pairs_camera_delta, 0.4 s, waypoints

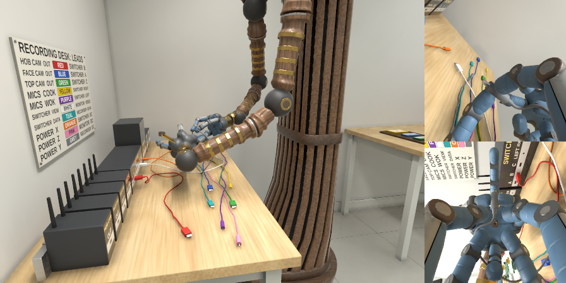R -74 -38 1202, -76 33 -56, 56 77 -31, 31, tips 0 -25 179, 25 0 179, 0 25 179, -25 0 179. L -138 -19 1174, -16 -31 94, -15 -93 -34, 7, tips 0 13 163, 115 0 177, 0 -14 163, -116 0 177. Base. Camera 436, -3 -97 -25

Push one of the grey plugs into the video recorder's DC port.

R: position x=-23 y=+6 z=-16 rotation rx=+1.0 ry=+1.7 rz=+0.0 grip=+1 thumb thumb_x=+0 thumb_y=-1 thumb_z=-1 index index_x=+0 index_y=+0 index_z=+0 middle middle_x=+0 middle_y=+0 middle_z=+0 ring ring_x=+0 ring_y=+0 ring_z=+0 | L: position x=+0 y=+0 z=+0 grip=-7 thumb thumb_x=+0 thumb_y=-7 thumb_z=-5 index index_x=+0 index_y=+0 index_z=+0 middle middle_x=-1 middle_y=+11 middle_z=-7 ring ring_x=+0 ring_y=+0 ring_z=+0 | base forward=+0 left=+0 turn_left=+0.0
